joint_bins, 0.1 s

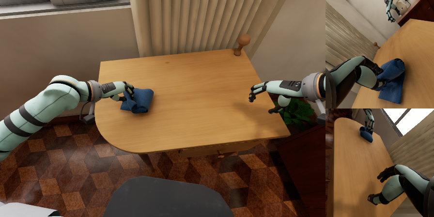R joints 50 91 -46 127 103 -52 12, 433 -241 255, -1 0 -100, 62 78 -1, 47, tips 13 10 104, 18 69 105, 4 69 105. L joints 15 58 -16 127 78 -52 6, 442 186 199, 22 -25 -94, -62 71 -34, 6, tips 9 -30 104, 19 -46 106, 3 -50 107. Torso joints 195. Base. Camera 162 11 651, 48 9 -87, 14 -99 -3

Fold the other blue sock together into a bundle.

128 128 128 128 128 128 128 148 128 128 128 128 128 128 128 128 128 127 128 128 128 128 129 127 218 129 132 127 128 122 127 128 122 127 128 128 128 128
